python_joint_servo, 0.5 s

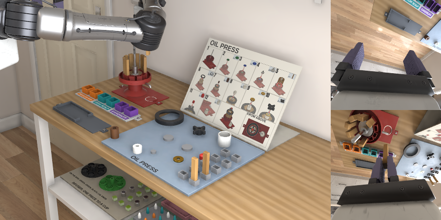R joints 73 43 -62 82 75 -104 29, 604 -315 285, 0 0 -100, 10 -100 0, 11. L joints 98 13 -81 113 101 -97 94, 379 -31 387, 0 0 -100, -12 -99 0, 94. Torso joints 461. Base. Camera -989 -1202 837, 80 41 -44, 46 -89 1
right.servo_j([1.271, 0.750, -1.077, 1.436, 1.310, -1.816, 0.501])
right.gripper.move(0.011)
left.servo_j([1.714, 0.235, -1.418, 1.968, 1.771, -1.692, 1.635])
left.gripper.move(0.094)
torso.move(0.461)
base.move(0.000, 0.000, 0.000)

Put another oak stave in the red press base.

right.servo_j([1.194, 0.607, -1.105, 1.265, 1.204, -1.693, 0.601])
right.gripper.move(0.000)
